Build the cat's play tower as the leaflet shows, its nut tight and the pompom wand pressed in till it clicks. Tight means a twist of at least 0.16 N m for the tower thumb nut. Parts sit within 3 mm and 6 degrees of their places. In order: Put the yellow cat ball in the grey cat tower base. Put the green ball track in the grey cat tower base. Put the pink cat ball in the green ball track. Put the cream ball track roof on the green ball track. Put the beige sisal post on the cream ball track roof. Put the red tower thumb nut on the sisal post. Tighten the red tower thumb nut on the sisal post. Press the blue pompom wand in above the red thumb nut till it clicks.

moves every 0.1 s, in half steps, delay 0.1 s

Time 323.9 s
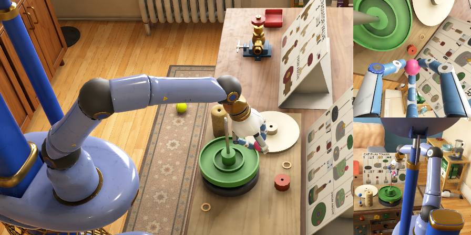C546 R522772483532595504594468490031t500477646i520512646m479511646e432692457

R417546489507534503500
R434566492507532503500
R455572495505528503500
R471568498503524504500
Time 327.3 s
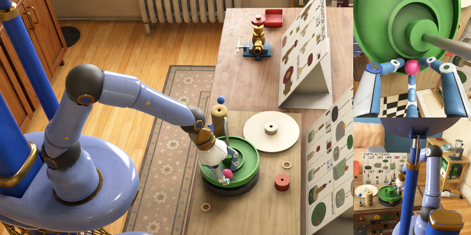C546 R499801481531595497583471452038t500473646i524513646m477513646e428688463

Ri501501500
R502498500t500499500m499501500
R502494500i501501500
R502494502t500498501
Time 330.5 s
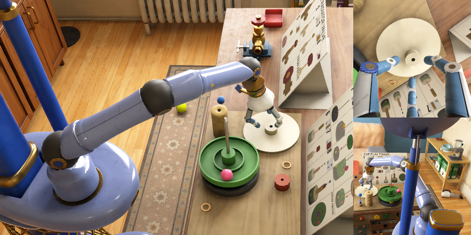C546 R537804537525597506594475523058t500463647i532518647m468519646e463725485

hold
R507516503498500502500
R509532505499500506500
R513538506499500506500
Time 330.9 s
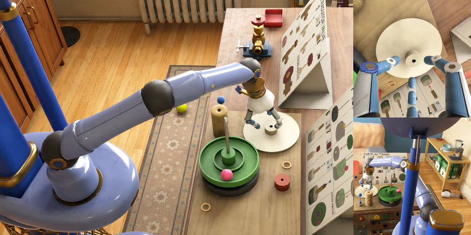C546 R537806537523597505594476523058t500463647i532518647m468519646e464726485

R513538504499500504500
R511530504
R511522502t500503500i498499500m502499500
R506514501501500496500t500509500i493496500m507496500
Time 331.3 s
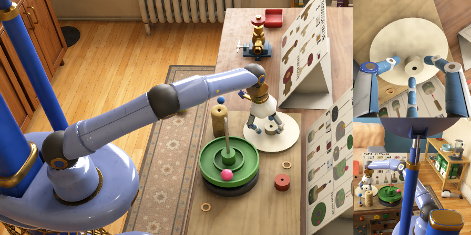C546 R539813537521598505595479523058t500463647i532518647m468518646e466732488

R504506501502500489500t500513500i490494500m510494500
R504504499502500488500t500508500i490494500m510494500
R504502499504500485500t500505500i500500499m499500500
R502504500504500485500t500504498i492496497m507497497
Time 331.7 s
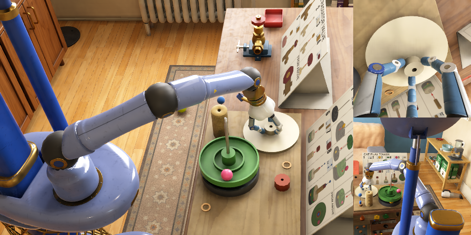C546 R539814537528596506593471523041t500475647i526514648m474514647e465729487

R502504500504500485500t500510495i484492493m515492493
R504504501504500485500t500513494i477488490m522488490
R504502499504500489500
R504500501501500494500t500511496
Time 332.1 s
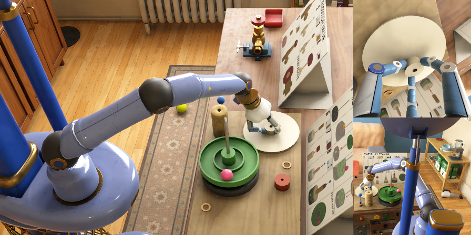C546 R539814537538592509589461522037t500478645i525513646m474513646e463723485

hold
Rt500510496m522490490
hold
hold
R504478499
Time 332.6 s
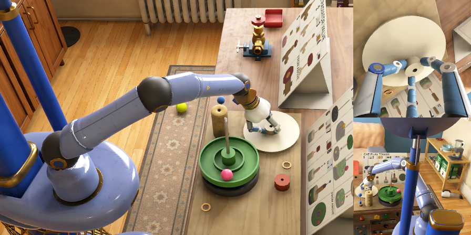C546 R539814537539591509589460522037t500479645i525513646m474513646e462722485

R500448498
R495424495500500502500e459432484
R491412493i478491490m521491491e456430481
R488406488500500502500
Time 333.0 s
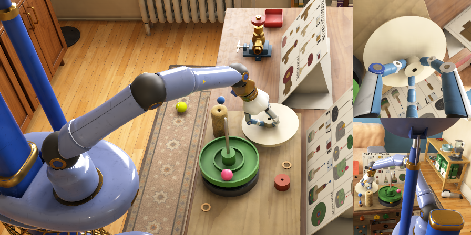C546 R537802536539592509589460522037t500478645i526512646m475513646e459717483

R482402487501500504500
R481402485
R481402481499500504500
R477402479499502504500
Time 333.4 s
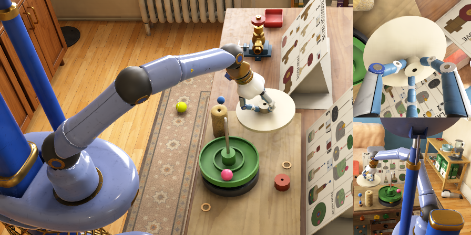C546 R533783533538592509589461522037t500478645i526513646m475513646e452706478

R474402476499502504500
R471406472i477492490
R471408468501500504500e430444483
R465412461499500506500
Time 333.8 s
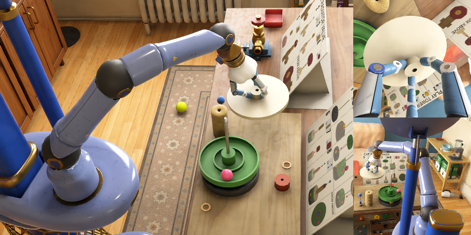C546 R525759527536593508590463521037t500478645i525513646m474513646e442697475

R462418453499502506500
R457428446
R450440437501500504500
R446460430501500504500m522492491
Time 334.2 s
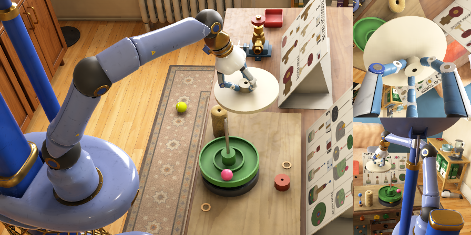C546 R516742516534594507591465520037t500478645i525513646m474513646e431689470

R446480428
R451502435499502504500
R461518447
R479528467501500504500
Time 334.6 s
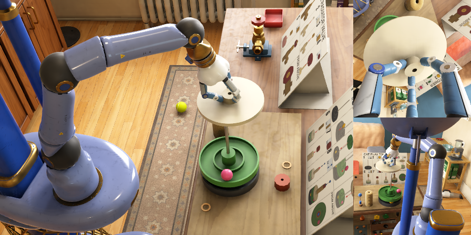C546 R503740501533594507592467520037t500478645i525513646m474513646e414681468

R491530479501500504500
R498520490
hold
Rm523493491
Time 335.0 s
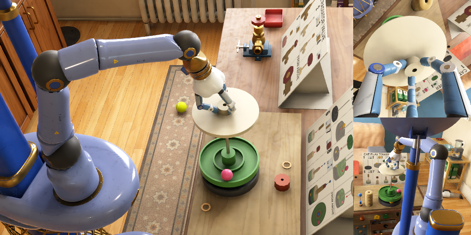C546 R500745498531595507593468520037t500478645i525513646m474513646e409679469

hold
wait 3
R504500499
Ri476492489m523492490
hold
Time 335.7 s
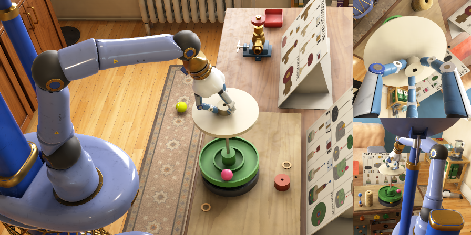C546 R500745497531595507593468520037t500478645i525513646m475514646e409679469

hold
hold
R506502501
R506508501
R506510499500500498500
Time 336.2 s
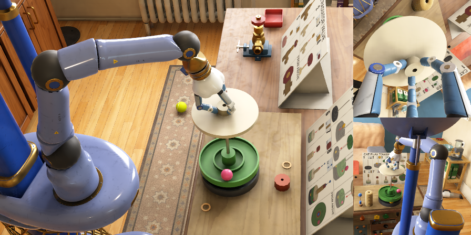C546 R500746498531595507593468520037t500478645i525513646m475514646e409679469

R506510499
R506510501
R508512501
R506510499500500498500
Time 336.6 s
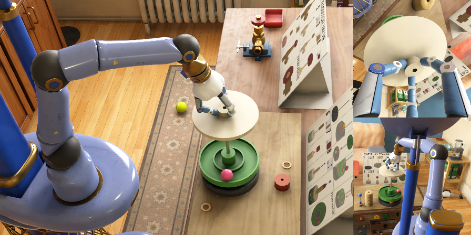C546 R500748497532595506592467520037t500478645i525513646m475514646e409679469

R506510499
R506510501
R506512501
R506510501t500509496i476493489
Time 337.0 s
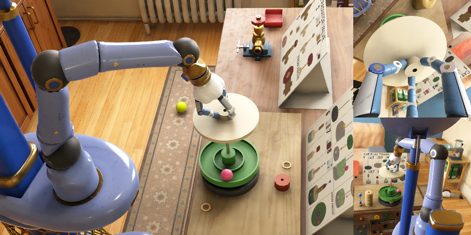C546 R500751497533594506592467520037t500478645i525513646m475514646e409679469

R506510501
R506512501
R506510501m523493490
R504504501
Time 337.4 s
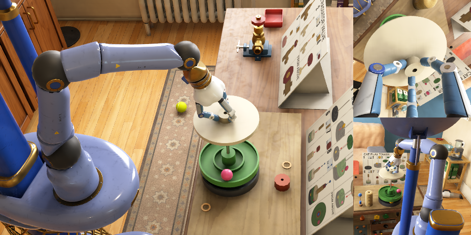C546 R500753497533594506592467520037t500478645i525513646m474513646e409680469

hold
R506500501t500509497
hold
R506502501t500507497i478493490m522494491
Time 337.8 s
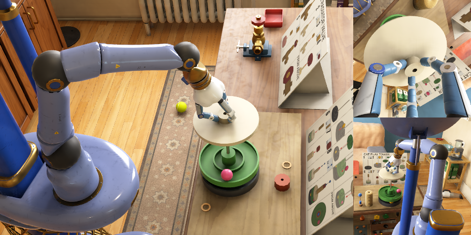C546 R500754497533594506592467520037t500478645i525513646m474514646e409680469

R506516501t500505498i480495492m520495492
R506532501t500504498i481495492m518496493
R504546499502500498500t500503499i483496493m517497494
R504552501501500494500t500503499i483497494m516497494
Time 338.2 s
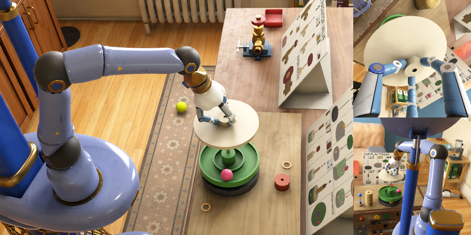C546 R500757497533594506592467520038t500478645i525513646m474514646e410680468

R504558501502500489500t500502499i484497494
R504562501502500488500m515498495
R502564500502500488500i485497495
R502564502502500489500t500502500
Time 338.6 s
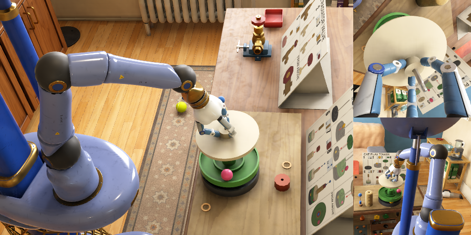C546 R500771497540591507589459520038t500477645i525514646m474514646e411680468

R502566502t500501500e488494512
R502564500i485497495m514497495e496496511
R502556500e490494516
R500542502e485492521
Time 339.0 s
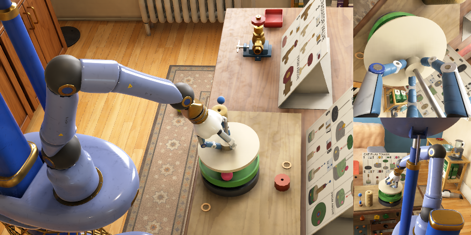C546 R500785497543590508588456519038t500478645i526514647m474515646e416682466

R502528502e479490522
R502522500e475488520
R502512500e469486519
Re467484519
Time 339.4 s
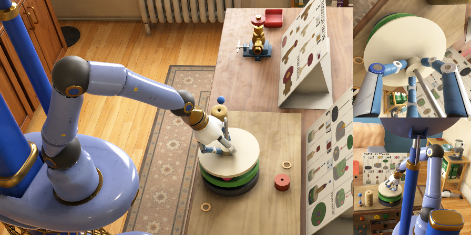C546 R500790497543590508588456519038t500479644i525515647m474516646e420684467

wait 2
Ri489497496m511497497
R504502499i496499499m504499499
R504498499t500499500i501500500m499500500
R504494501i499500500
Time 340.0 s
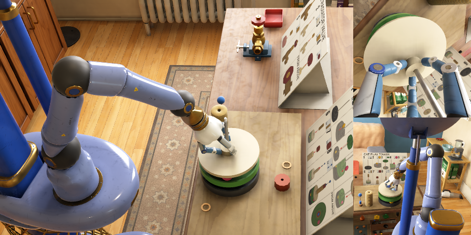C546 R500790497543590508588456519039t500479645i526516647m473516647e420684466

R504488501t500499500i500501500m499501500
R504484501t500498500i501501500m499501500
Rt500491501i505503500m495503500
R504500501500500500500t500490501i503501500m496502500
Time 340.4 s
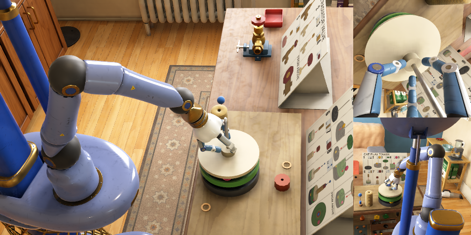C546 R499787497543590508588456519043t500477645i527517647m472517647e418683466

Rt500491502m499501500
Rt500495501
Rm501499500
hold
R507502503t500499500
hold
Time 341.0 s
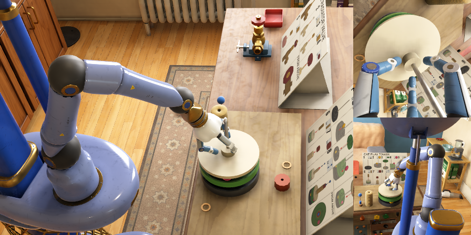C546 R499787497543590508588456519053t500466646i530518647m470518647e418683467

hold
hold
R492482501502496498500
R482462503503492493500
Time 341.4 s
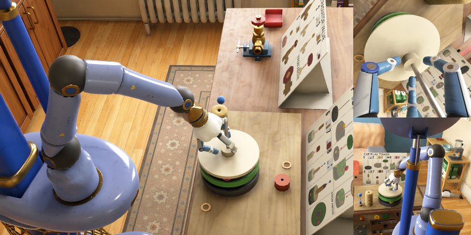C546 R499786497543590508588456520054t500465646i530518647m470517647e418683467

R475464506503490493500
R475476510503490495500e409472551
R478484512503490495500e409476577
R473488520503488493500t500496500i504502500m496502500e407482606
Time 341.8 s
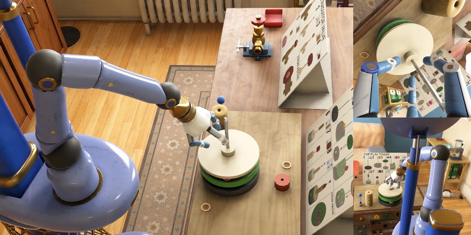C546 R492778498547588513584452525054t500465646i530518647m470517647e406678469

R469490547503484491500t500491500i508505500m492505500e402490623
R473490573504478489500t500489500i510506500m490506500e406498608
R487504587505474491500
R505516594507472491500
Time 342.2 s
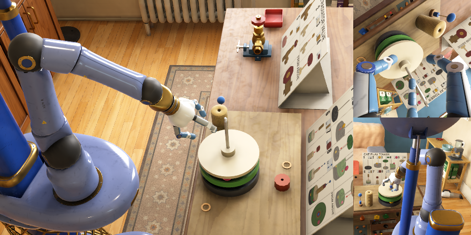C546 R483774509551583522576445534072t500455646i538522647m462522647e392676484

R519530594507474491500
R526538589507476491500
R532544572505480495500
R533542557505484495500
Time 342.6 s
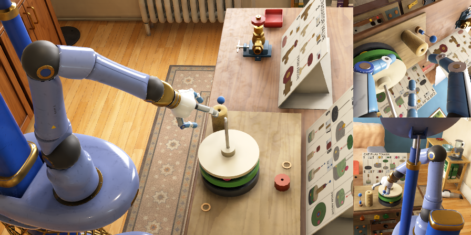C546 R485780527551579535565438545078t500453646i540524647m460524647e402677477

R529534542505488495500
R522526525504492497500
hold
R507504509502498500500
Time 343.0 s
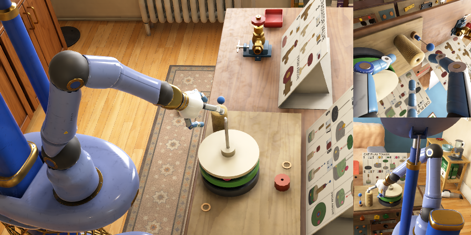C546 R488786533550577540560436548078t500453646i540524647m460524647e418682470

hold
R507502503
R509508505
R516522510
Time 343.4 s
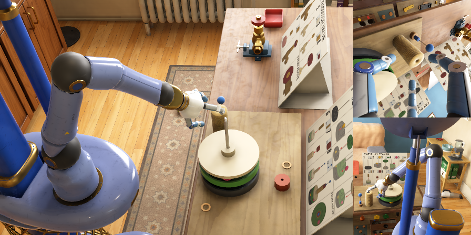C546 R489787534550576541559436548078t500453646i540524647m460524647e419683469

R523534517
R526540522
R525540520500498500500
R523534517
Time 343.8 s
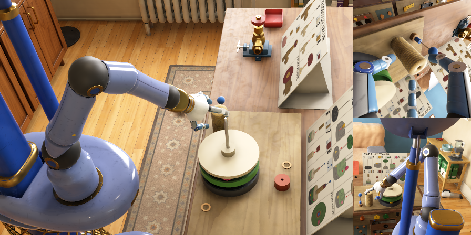C546 R492793537550576541559435548078t500453646i540524647m460524647e428687469

R518526511
R509514507
hold
R502502502
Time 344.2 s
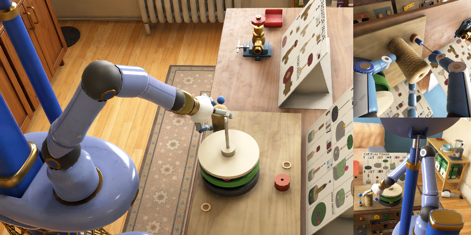C546 R495798540550576541559435549078t500453646i540524647m460524647e435692470

Rt500504500i497498500m503498500
Rt500510500i492495500m508495500
Rt500512500i490494500m510494500
Rt500512500i489494500m510494500
Rm507496500
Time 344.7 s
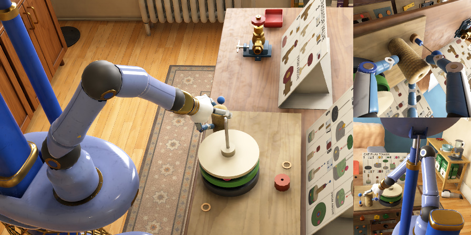C546 R495798540550576541559435549062t500462647i534520647m466520647e435692470

Rt500503499i492496498m507496498
Rt500509496i484491493m515491494
Rt500515494i478487490m522488491
hold
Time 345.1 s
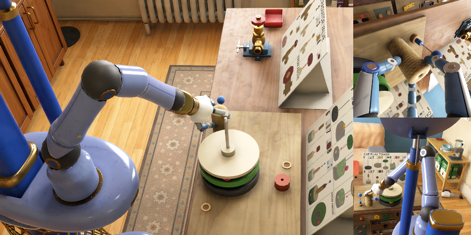C546 R495798540550576541559435549057t500465646i532518647m467518647e435692470

Ri479490492
Rt500513496
Rm522490492
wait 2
R505476495499504504500
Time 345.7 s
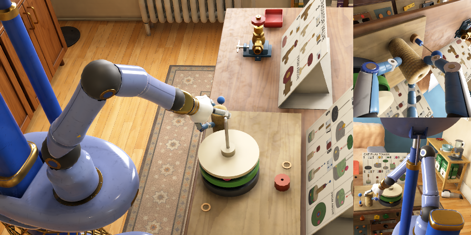C546 R495798540550577541559436549055t500467645i532517646m468517646e435691470

R506448489495508507500
R506428487495508505500t500509497i477493492m522493492
R507418479497506505500t500507498m523494492e371448569
R509408466497508505500e381460531
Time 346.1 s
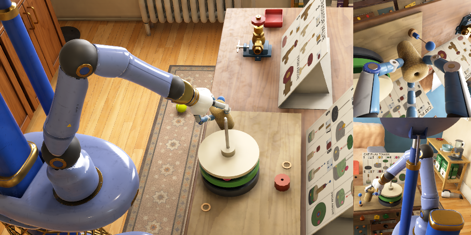C546 R496786538548580537563439548050t500471644i532515646m469515646e422684482

R509404454495510507500i476494492m523494492
R508404450495510507500m523494492
R508404448493508507500t500506498i476495492m523495492
R510404446493508509500m524495492
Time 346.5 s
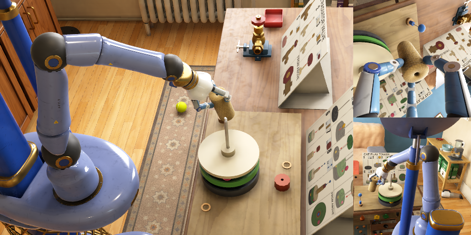C546 R496765529547583532569444546050t500472644i531516646m469516646e406678485

R512404446495510509500
R512404446495510509500i476494492
R512404446493510509500
R514408445492512511500t500505498i475495491m524494491
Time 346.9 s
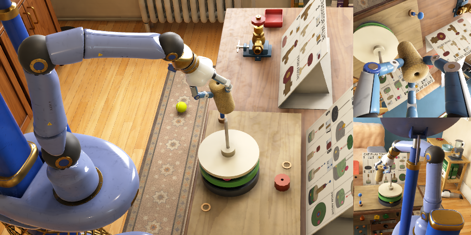C546 R497743517543586526575450543050t500472644i531516646m469517646e399677482

R517412441492516513500
R518430436493518517500t500505499
R520456434493518517500t500504499m524495492
R518490447494514515500
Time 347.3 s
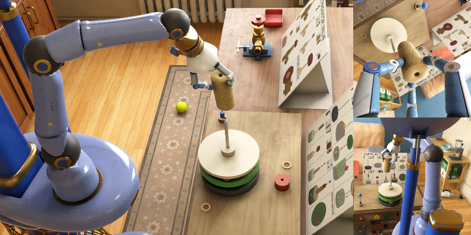C546 R500726504536592516584460536050t500471645i531517646m469517646e402677482

R510518464496510511500m524495491
R507522483497506507500m525495491
R505510493
Rt500504499i475495492
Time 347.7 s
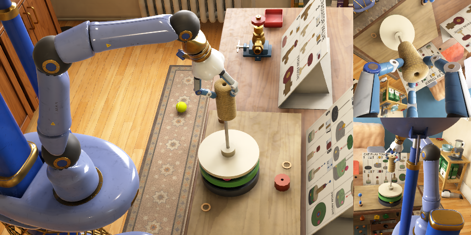C546 R501729497531595511589467532050t500471645i531517646m470517646e408678482

hold
hold
Rt500504499i475495491
hold
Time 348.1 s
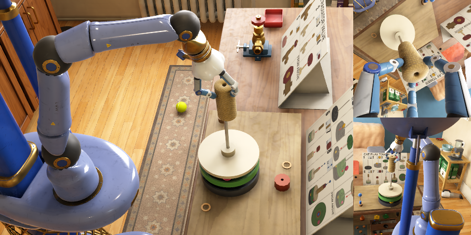C546 R501729497531595511589467531050t500471645i530517646m470517646e408678482

R504500499i475495491
Rt500504499m525495491
hold
hold
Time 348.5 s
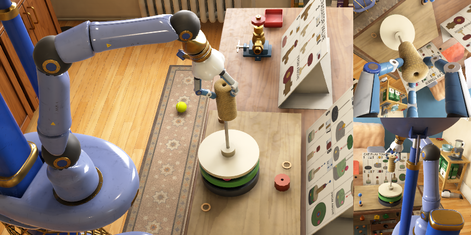C546 R501729497531595511589467532050t500471645i530518646m470517646e408678482

hold
hold
R502502500498500502500i475494491
R502504500496500503500
R502506500496500503500
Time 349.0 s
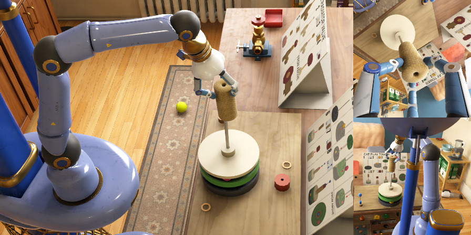C546 R501729497530595511589468532050t500470645i530518646m471518646e408678482

R502508498497500505500t500504499
R502508498
R502508500498500502500i475495491
R502508500
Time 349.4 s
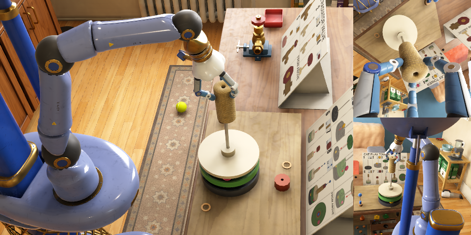C546 R501730497528596508590471532050t500470645i529518646m471518646e409679482

R502510500
R504510499t500504498i476494491
R504510499
R504510499
